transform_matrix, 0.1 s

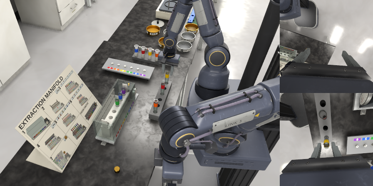R 267 -340 123, -1 0 -100, 97 -25 0, 34. L 281 449 432, 0 0 -100, 0 100 0, 110. Base. Camera 334 807 1115, 5 -70 -71, -100 -8 0
right matrix: 0.253 0.967 -0.006 0.267 0.967 -0.253 -0.003 -0.340 -0.004 -0.005 -1.000 0.123; gripper: 0.034
left matrix: -1.000 0.000 -0.001 0.281 0.000 1.000 0.000 0.449 0.001 0.000 -1.000 0.432; gripper: 0.110
base: 0.000 0.000 0.000

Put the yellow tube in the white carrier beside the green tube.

right matrix: 0.254 0.967 -0.004 0.267 0.967 -0.254 -0.003 -0.340 -0.004 -0.004 -1.000 0.110
left matrix: -1.000 0.000 -0.002 0.281 0.000 1.000 0.001 0.449 0.002 0.001 -1.000 0.432
